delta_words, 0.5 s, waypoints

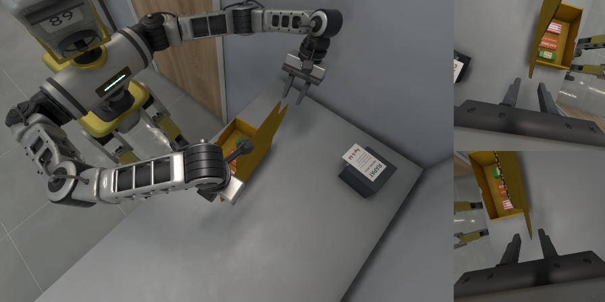R -27 552 176, 10 99 14, 81 0 -58, 36. L 177 571 462, -21 93 -29, -82 0 58, 35. Base. Camera 785, -3 90 44, 100 4 0

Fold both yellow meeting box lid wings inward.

R right 4 down 35 away 5 tipaway 0 close 12 L left 9 down 42 near 14 close 11 B500500500
